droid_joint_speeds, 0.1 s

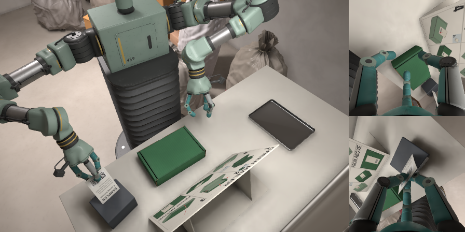R joints 99 72 -96 121 -123 78 9, 494 -331 166, 44 16 -89, -83 -31 -46, 0, tips 0 -8 147, 6 4 147, -6 4 146. L joints 117 33 -119 142 -137 81 102, 411 126 154, 42 -6 -91, 89 21 40, 56, tips 0 36 146, 31 -18 146, -32 -18 147. Torso joints 353. Base. Camera 960 -227 937, -58 24 -78, 44 89 -5

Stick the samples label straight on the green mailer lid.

[0.16, -0.71, -0.15, 0.30, -0.45, 0.50, 0.97, 1.00, 0.000, 0.000, 0.000, 0.000, 0.000, 0.000, 0.000, 0.000, 0.000, 0.00, 0.00, 0.00, 0.00, 0.00, 0.00, 0.00, 0.61, 0.000, 0.000, 0.000, 0.000, 0.000, 0.000, 0.000, 0.000, 0.000, 0.001, 0.000, 0.000, 0.00]
